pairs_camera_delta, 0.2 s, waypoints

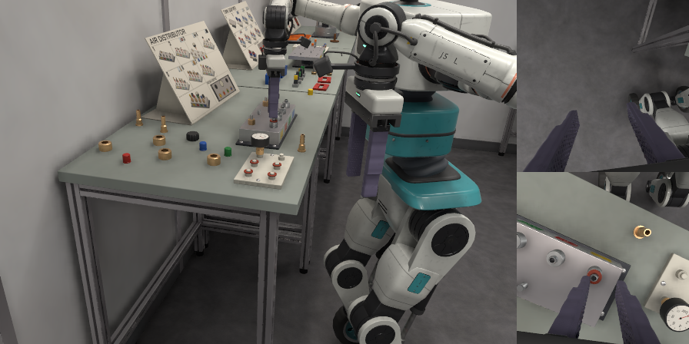R 42 -176 1367, -2 90 43, 4 43 -90, 36. L 178 12 820, -3 90 43, -15 -43 89, 68. Base. Camera 1390, 2 -90 -43

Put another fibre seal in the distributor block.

R: position x=-9 y=+4 z=-35 rotation rx=-0.2 ry=+9.5 rz=+4.5 | L: position x=+0 y=+1 z=+0 | base forward=+0 left=+0 turn_left=+0.0
